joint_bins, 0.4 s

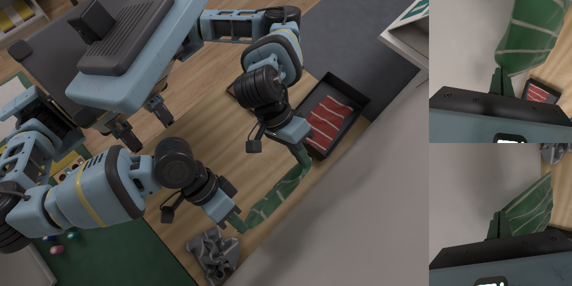R joints 151 21 -100 90 -100 71 -14, 618 -59 454, 76 8 -65, -65 9 -75, 2. L joints 133 29 -74 94 62 -95 -35, 619 148 453, 75 7 -66, -66 10 -74, 2. Torso joints 427. Base. Camera 586 -103 1004, -23 23 -94, 70 71 0

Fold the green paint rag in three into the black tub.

128 127 128 127 128 128 128 0 128 128 128 128 128 128 128 2 128 128 128 128
